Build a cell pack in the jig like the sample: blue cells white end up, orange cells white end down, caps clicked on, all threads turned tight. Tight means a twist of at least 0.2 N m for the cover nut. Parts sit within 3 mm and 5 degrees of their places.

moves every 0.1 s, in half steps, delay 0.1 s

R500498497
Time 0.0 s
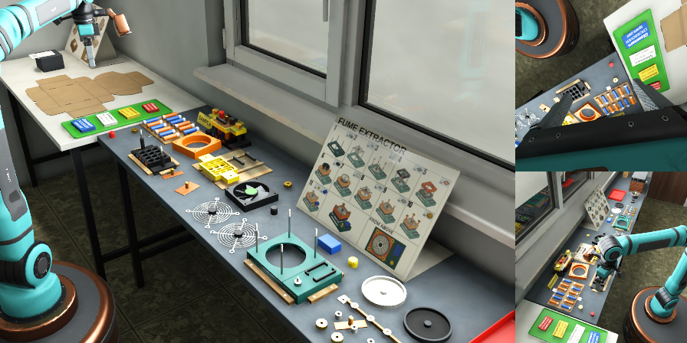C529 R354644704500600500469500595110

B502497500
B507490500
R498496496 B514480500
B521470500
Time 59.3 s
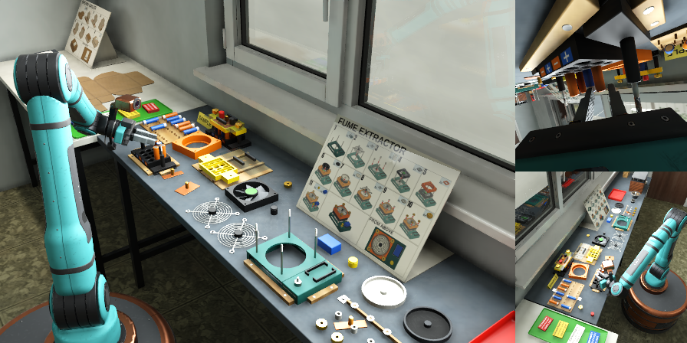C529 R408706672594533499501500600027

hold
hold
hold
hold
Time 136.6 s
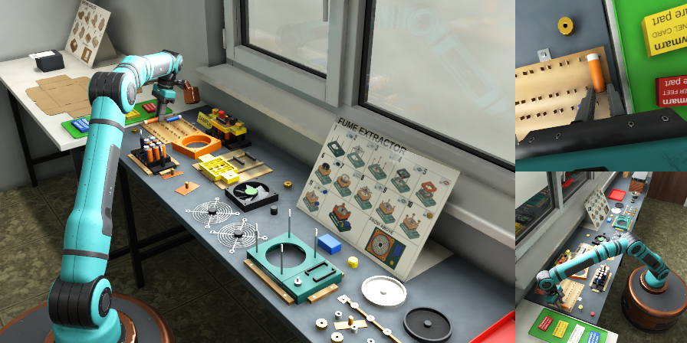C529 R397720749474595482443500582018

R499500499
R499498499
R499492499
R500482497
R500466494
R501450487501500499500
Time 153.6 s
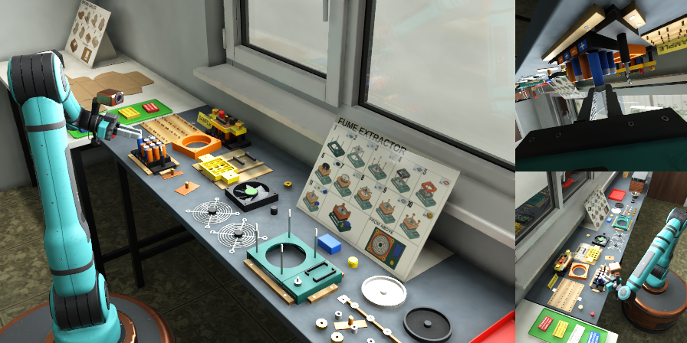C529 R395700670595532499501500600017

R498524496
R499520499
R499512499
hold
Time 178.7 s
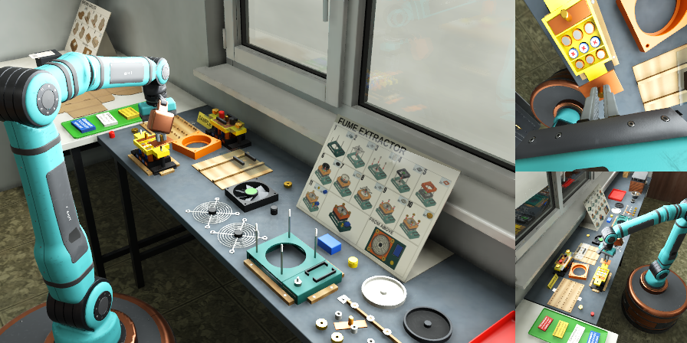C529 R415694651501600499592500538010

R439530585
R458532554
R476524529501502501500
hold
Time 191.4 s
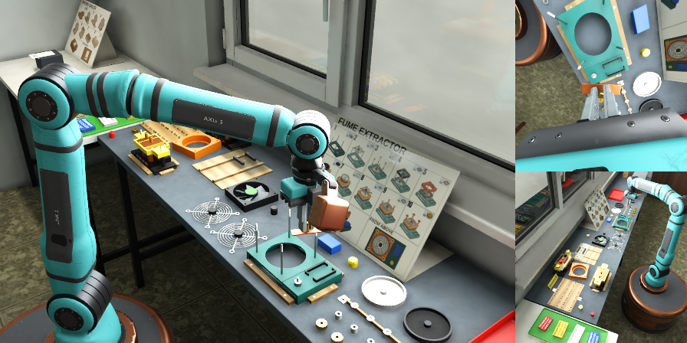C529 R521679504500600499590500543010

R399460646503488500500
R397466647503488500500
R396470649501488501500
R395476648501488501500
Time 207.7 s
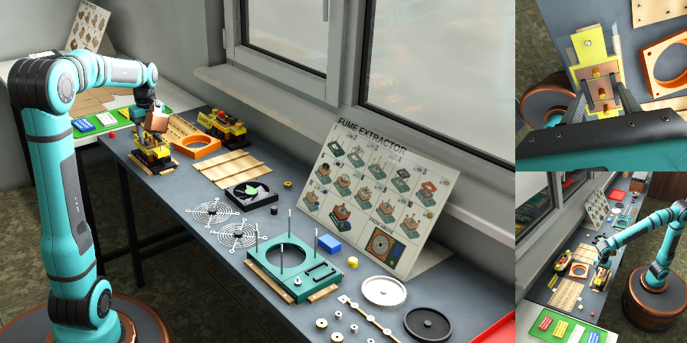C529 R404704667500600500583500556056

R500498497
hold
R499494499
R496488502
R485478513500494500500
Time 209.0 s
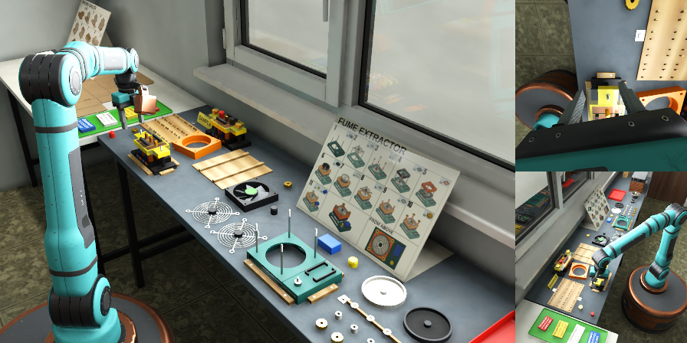C529 R384699689500600500564500577061

R390552614501464501500
R400554603501472501500
R412554590501482501500
R435546568
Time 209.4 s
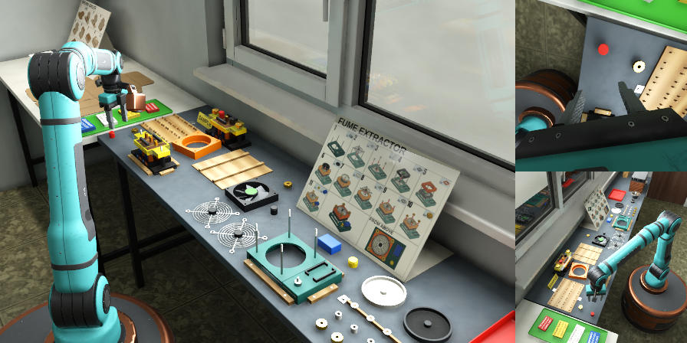C529 R365708709500600499545500589061

R457536544
R477522522
R489510509
hold
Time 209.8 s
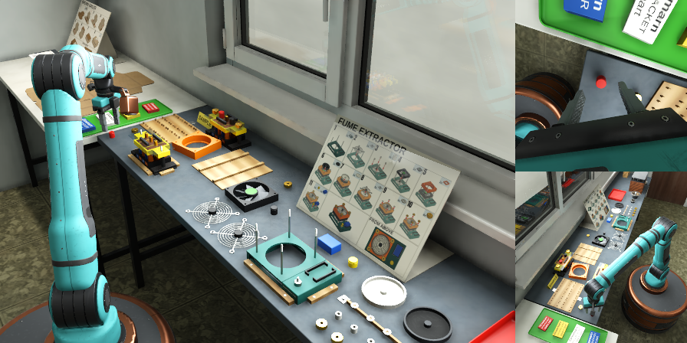C529 R358713716500600500543500590061

hold
hold
R500500497500500500472
R500510497
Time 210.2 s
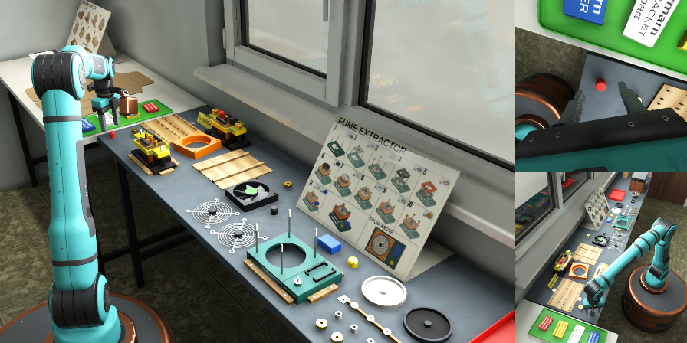C529 R357714717500600500543500590061

R497520497
R497530497
R497532497
R500528497501500499500
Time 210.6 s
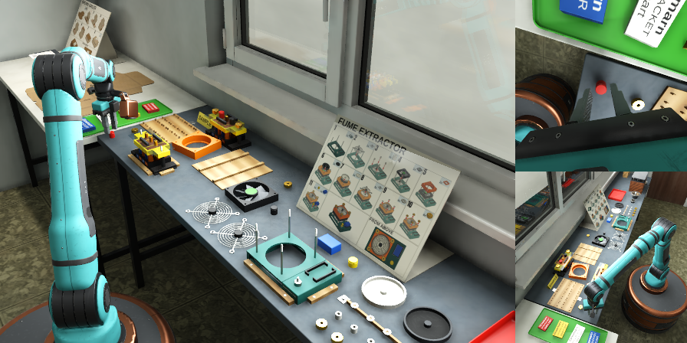C529 R357719717500600500543500590033

R500520497
R500512497
R499506499
hold
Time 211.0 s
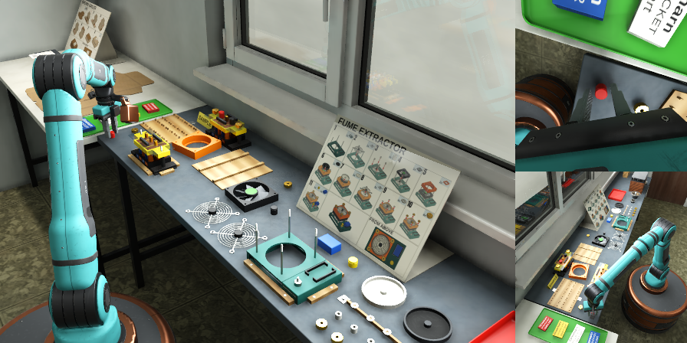C529 R357722717500600500543500590033

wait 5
R500496497
hold
hold
R499496499500500500467
hold
hold
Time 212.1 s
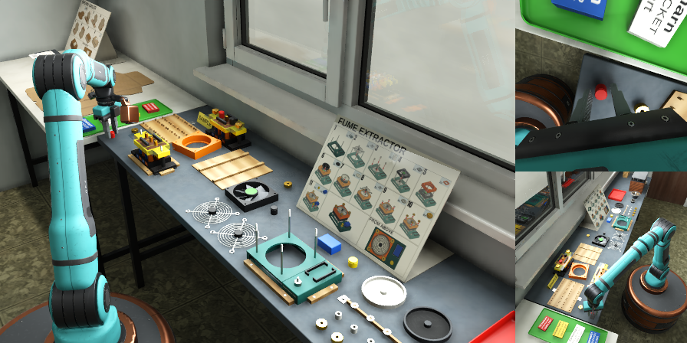C529 R357722717500600500543500590028

hold
R500494497
R501488496
R508476486500498500500
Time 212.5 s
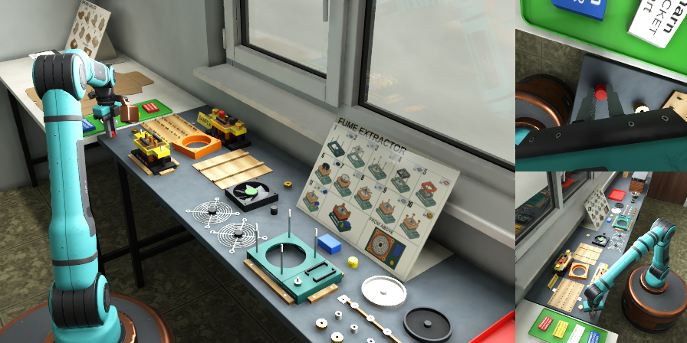C529 R357722717500600500543500590020

R521462471500494500500
R543446447500482500500
R569430422500464500500
R591418401500444500500
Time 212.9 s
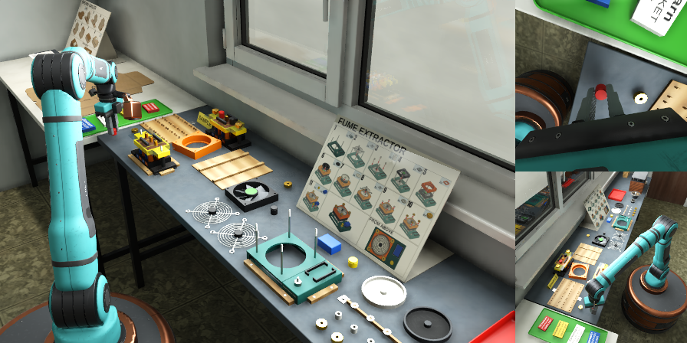C529 R362716712500600500538500593020

R605414385499424499500
R614414379499416499500
R619420376500416497500
R616432379501430499500
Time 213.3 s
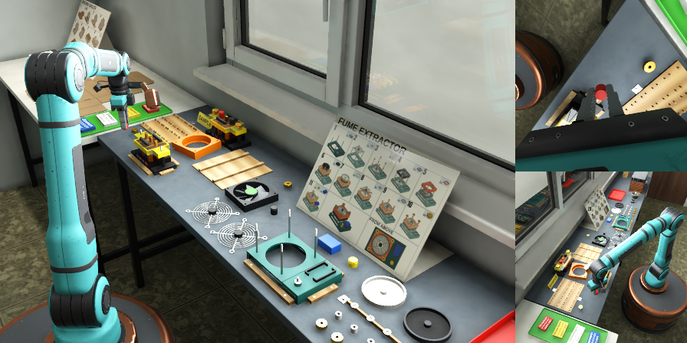C529 R379702694500600500498500600020

R608450388501450499500
R588472410499470499500
R562490435499484499500
R537500463
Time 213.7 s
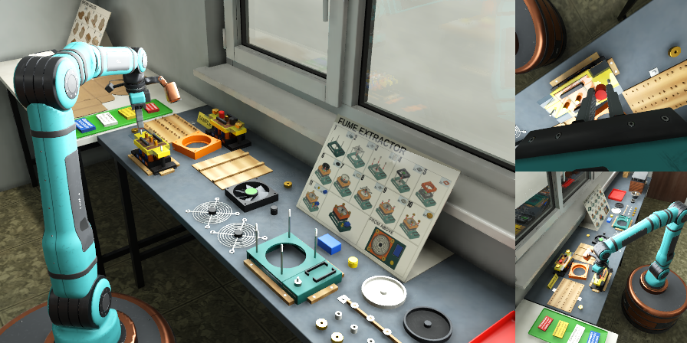C529 R396695677500600501470499595020

R518502481
hold
hold
hold
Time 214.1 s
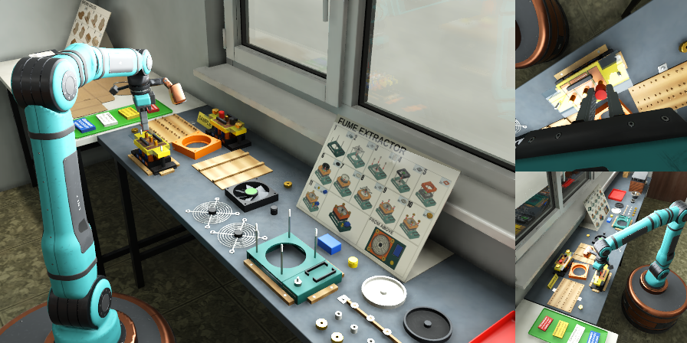C529 R399695674500600500468500595020

hold
R500500497
R500504497
R500508497
R500510497
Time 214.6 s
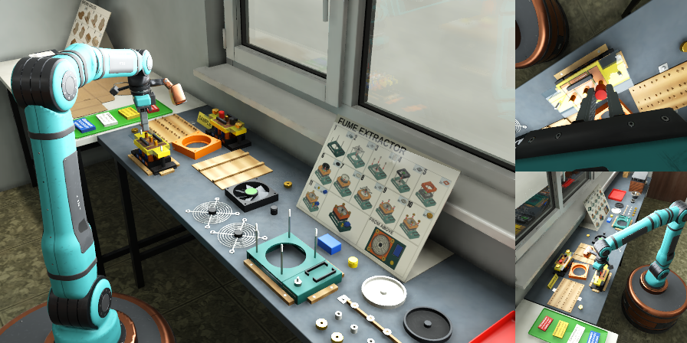C529 R400696674500600500468500595020

R500512497
R500512497
R500512497
R499510499
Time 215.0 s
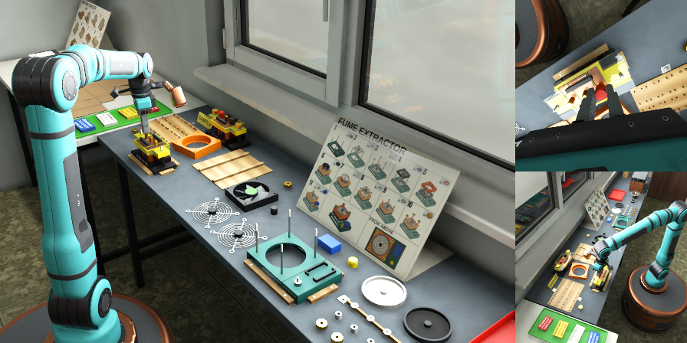C529 R400698674500600500468500595020

R499510499
R499510499
R499510499
R500512497
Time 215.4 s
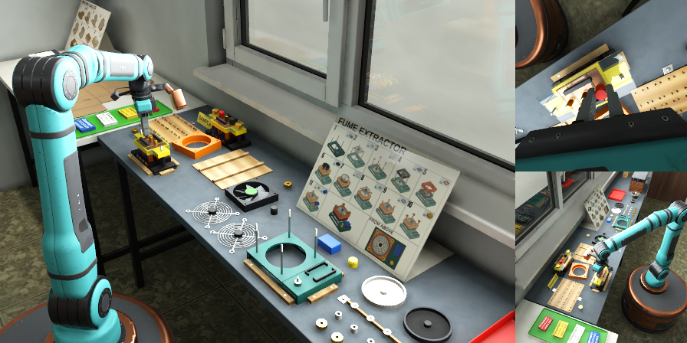C529 R400700674500600500468500595020

R498512496
R498512496
R499498499
hold
hold
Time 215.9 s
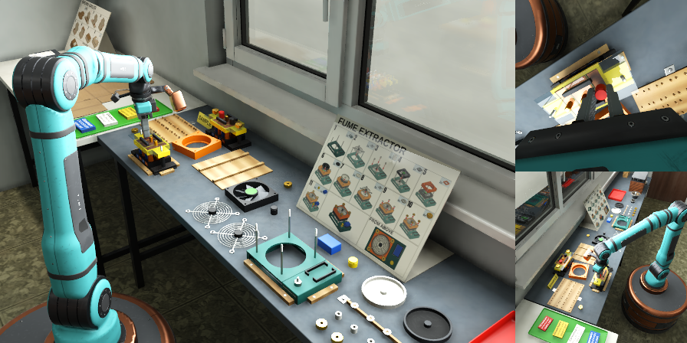C529 R400702674500600500468500595020

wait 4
R500504497
R500510497
R500516497
R499520499
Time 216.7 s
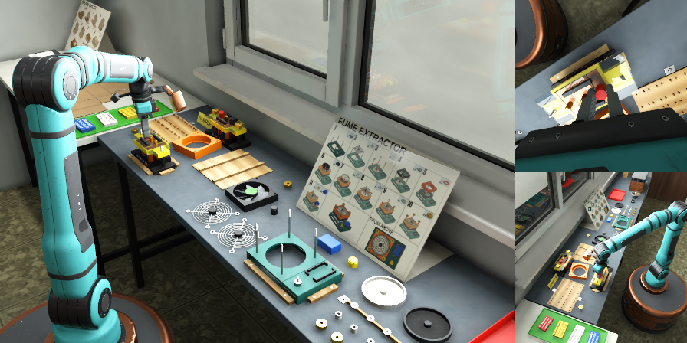C529 R399702674500600500468500595020

R500520500
R500518500
R500508500
R500498500
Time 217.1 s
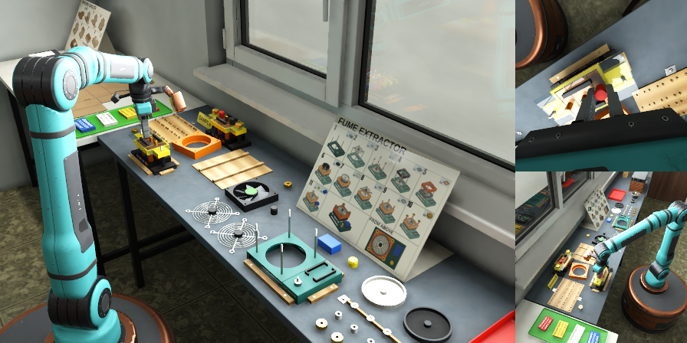C529 R399702674500600500469500595020

hold
R500496500
hold
hold
R500496497
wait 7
R499496499500500500513
hold
hold
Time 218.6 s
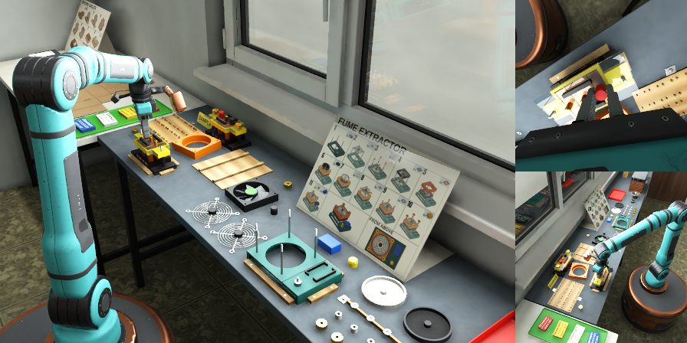C529 R399702674500600500469500595021

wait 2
R500492497
R501480499
R511460494
R525440488
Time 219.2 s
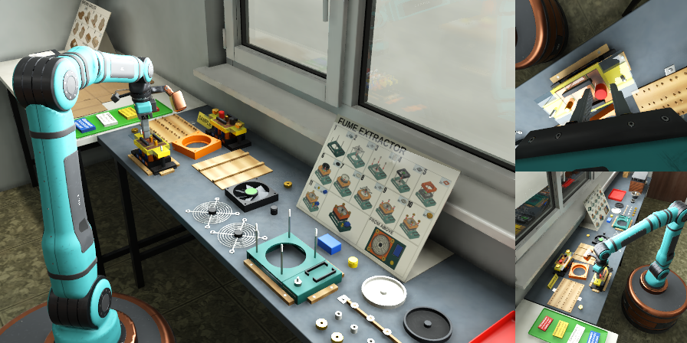C529 R400701674500600500469500595033

R552430469501494499500
R580432448501488499500
R606452423500480500500
R623478404500474500500
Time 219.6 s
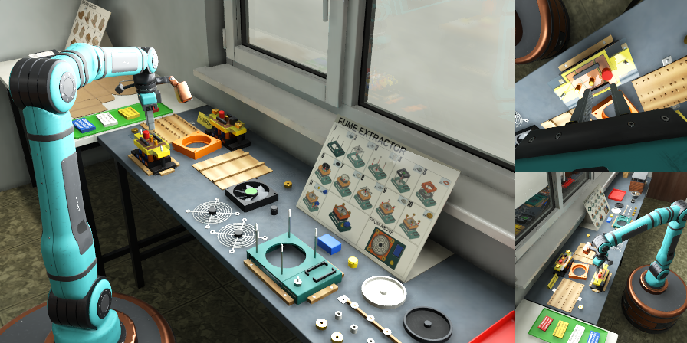C529 R409691669500600501465500594033

R630500391500470500500
R632518385499468499500
R632526382500468497500
R632534382500466497500
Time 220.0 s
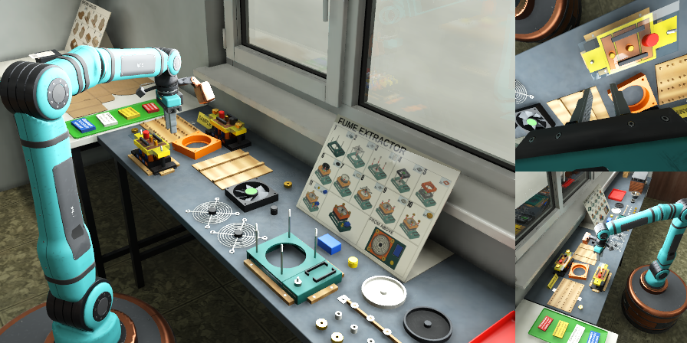C529 R427690655499600501452499588033

R631536381500466497500
R629538380499466499500
R629540377499466499500
R629540377499466499500
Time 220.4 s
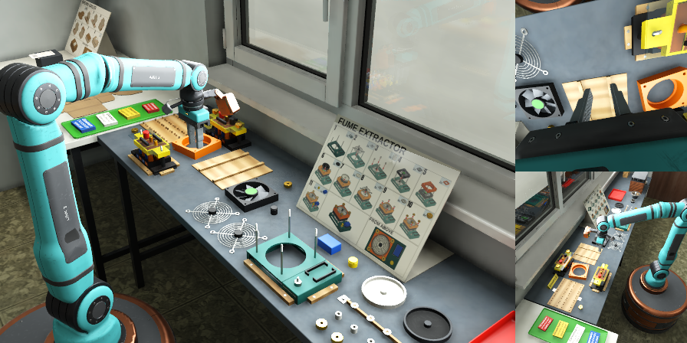C529 R449696636499600501436499577033

R629542377500466497500
R628542378500466497500
R626540377500468497500
R626540374499468499500
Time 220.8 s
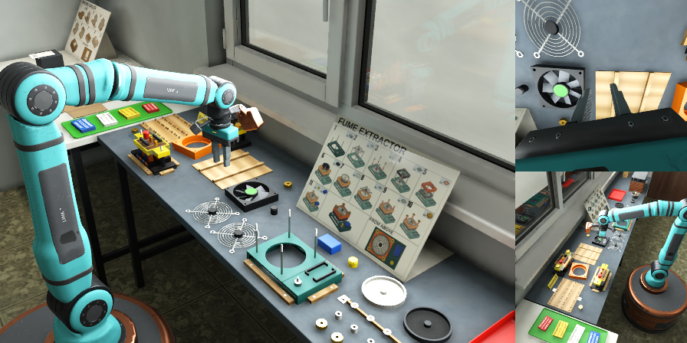C529 R470703617499600501423499564033

R625536373499470499500
R623532371499472499500
R614528379498478496500
R601526389497484497500
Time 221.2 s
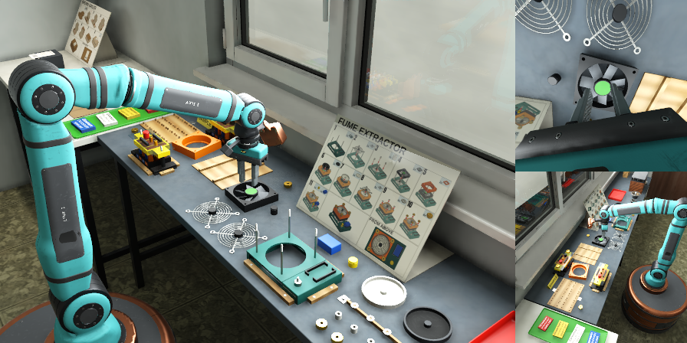C529 R491709598499600501413499550033

R578522414
R554518441499496499500
R531510466
hold
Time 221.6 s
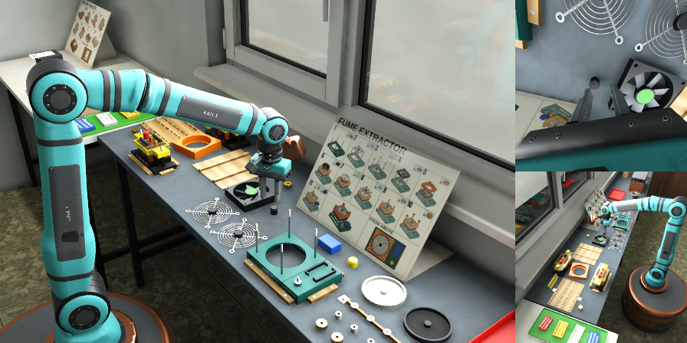C529 R505713583500600500410500543033

hold
hold
hold
hold
hold
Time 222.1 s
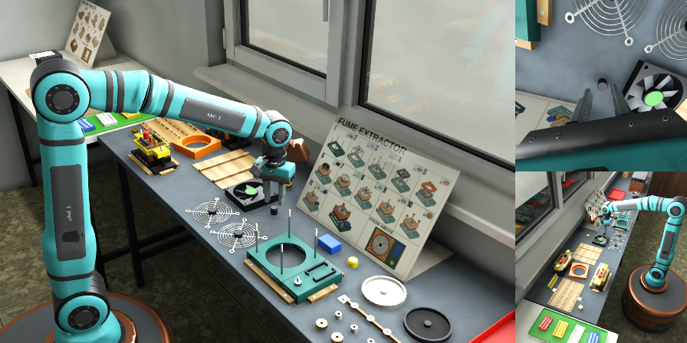C529 R507713581500600500410500543033

R497500500
hold
hold
R499498501
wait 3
R499512501
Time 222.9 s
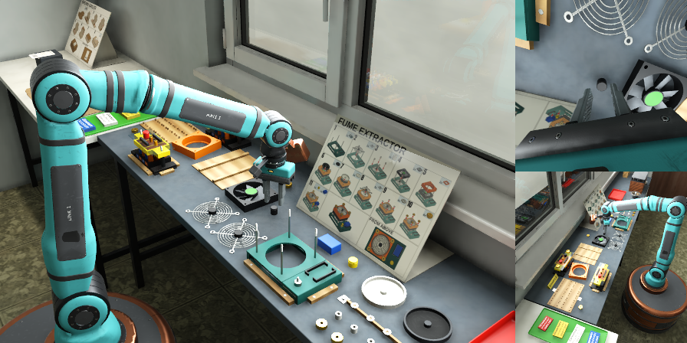C529 R507714581500600500410500543033

R499526501
R499536501
R499536501
R497528500
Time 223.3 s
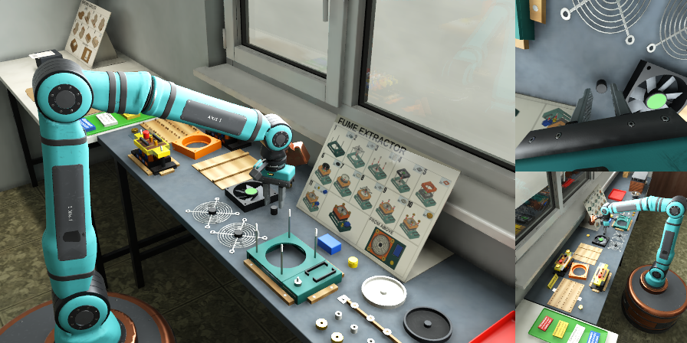C529 R507717581500600500410500543033

R497520500
R499510499
hold
hold
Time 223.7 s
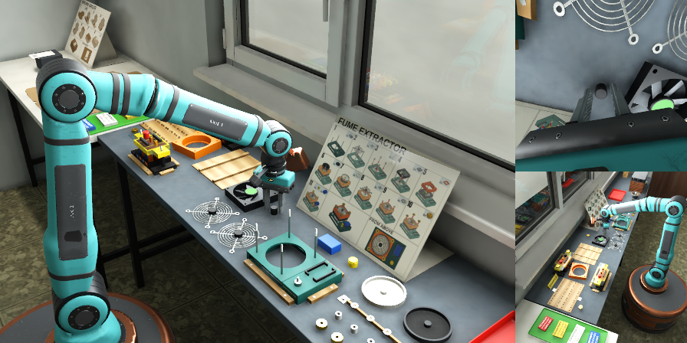C529 R507721582500600500410500543033

hold
R499498499500498500467
hold
hold
R499498501500500500500
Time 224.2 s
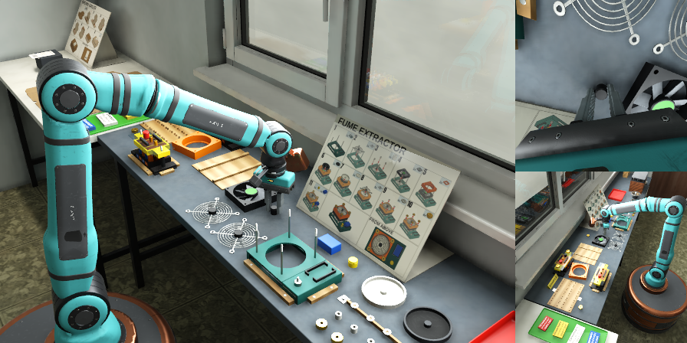C529 R507722581500600500410500543020

hold
R499492501
R496484502
R488468508
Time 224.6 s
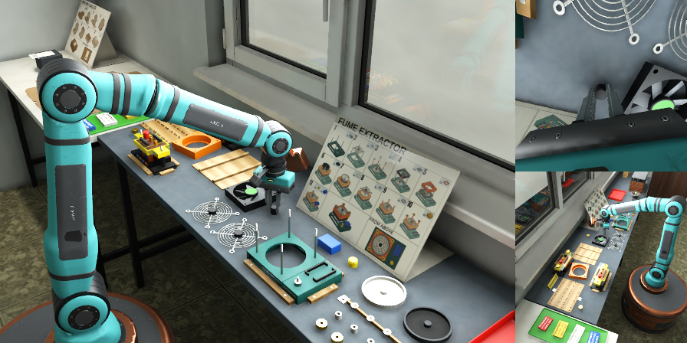C529 R507721582500600500410500543020

R472454518
R449438538
R425428559
R401426578
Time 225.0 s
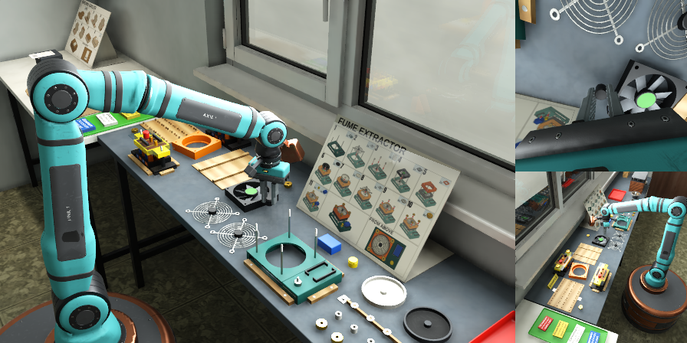C529 R502714585500600500410500543020

R385428593
R376438600
R369448605501502501500
R365456606
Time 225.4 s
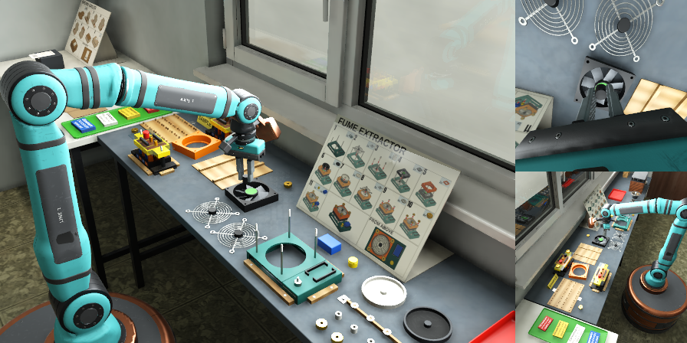C529 R484703600501600500410501543020

R363464608
R363468608
R362474609501502501500
R362478609
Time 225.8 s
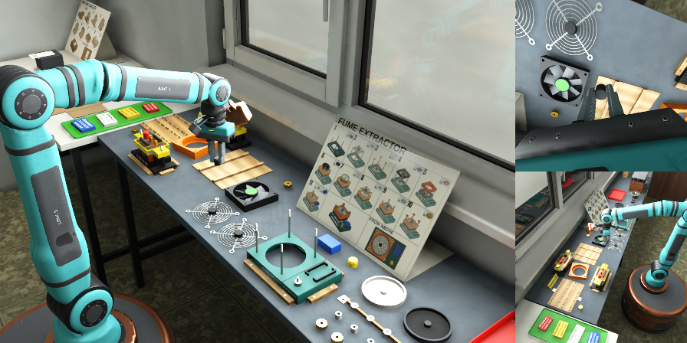C529 R462697617501600500410501543020

R360482611
R360484611
R360488611
R360490611501502501500
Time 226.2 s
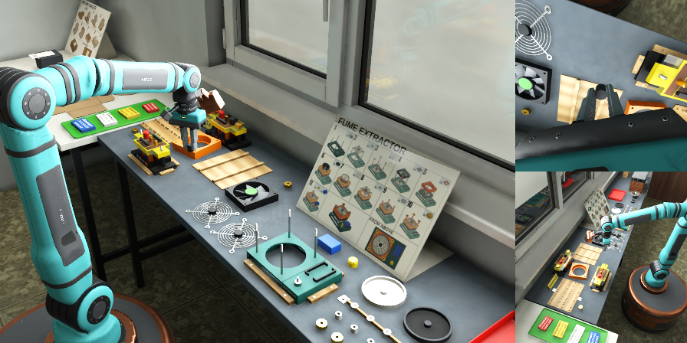C529 R440694635501600500410501544020

R363494608
R375498597
R393502584
R422504561
